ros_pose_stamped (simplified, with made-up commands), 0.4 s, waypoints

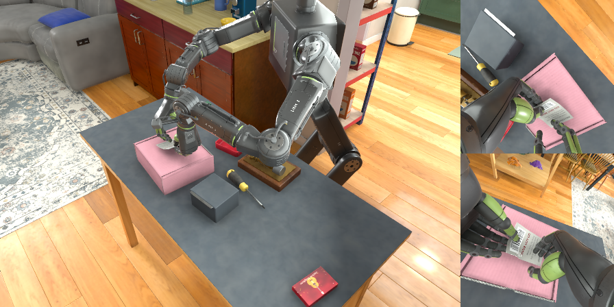R 512 101 115, -29 10 -95, 92 29 -25, 30, tips 15 24 125, 21 70 125, 3 70 125, -12 70 122, -27 72 109. L 506 177 122, 32 -69 -65, 27 -59 76, 0, tips 15 -39 124, 22 -50 125, 5 -52 125, -12 -47 122, -27 -49 109. Base. Camera 481 1151 898, -13 -75 -65, -98 18 -1
right_pose: {position: {x: 0.5121, y: 0.1009, z: 0.1149}, orientation: {x: -0.594, y: -0.790, z: 0.049, w: 0.146}}
right_gripper: {position: 0.0304}
right_thumb: {thumb_x: 0.0150, thumb_y: 0.0242, thumb_z: 0.1246}
right_index: {index_x: 0.0211, index_y: 0.0695, index_z: 0.1250}
right_middle: {middle_x: 0.0035, middle_y: 0.0697, middle_z: 0.1253}
right_ring: {ring_x: -0.0124, ring_y: 0.0701, ring_z: 0.1217}
right_little: {little_x: -0.0272, little_y: 0.0723, little_z: 0.1092}
left_pose: {position: {x: 0.5063, y: 0.1768, z: 0.1216}, orientation: {x: 0.887, y: 0.193, z: 0.089, w: 0.409}}
left_gripper: {position: 0.0000}
left_thumb: {thumb_x: 0.0154, thumb_y: -0.0393, thumb_z: 0.1239}
left_index: {index_x: 0.0218, index_y: -0.0497, index_z: 0.1250}
left_middle: {middle_x: 0.0045, middle_y: -0.0519, middle_z: 0.1245}
left_ring: {ring_x: -0.0121, ring_y: -0.0470, ring_z: 0.1215}
left_little: {little_x: -0.0273, little_y: -0.0492, little_z: 0.1092}
base: {forward: 0.0000, left: 0.0000, turn_left: 0.000}

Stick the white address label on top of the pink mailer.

right_pose: {position: {x: 0.5107, y: 0.1025, z: 0.0978}, orientation: {x: -0.595, y: -0.789, z: 0.048, w: 0.146}}
right_gripper: {position: 0.0303}
right_thumb: {thumb_x: 0.0149, thumb_y: 0.0242, thumb_z: 0.1246}
right_index: {index_x: 0.0204, index_y: 0.0692, index_z: 0.1254}
right_middle: {middle_x: 0.0034, middle_y: 0.0698, middle_z: 0.1254}
right_ring: {ring_x: -0.0124, ring_y: 0.0708, ring_z: 0.1218}
right_little: {little_x: -0.0274, little_y: 0.0728, little_z: 0.1096}
left_pose: {position: {x: 0.5040, y: 0.1814, z: 0.1045}, orientation: {x: 0.887, y: 0.193, z: 0.089, w: 0.409}}
left_thumb: {thumb_x: 0.0172, thumb_y: -0.0485, thumb_z: 0.1209}
left_index: {index_x: 0.0203, index_y: -0.0432, index_z: 0.1226}
left_middle: {middle_x: 0.0046, middle_y: -0.0485, middle_z: 0.1228}
left_ring: {ring_x: -0.0121, ring_y: -0.0477, ring_z: 0.1215}
left_little: {little_x: -0.0271, little_y: -0.0501, little_z: 0.1092}
base: {forward: 0.0001, left: 0.0000, turn_left: 0.000}
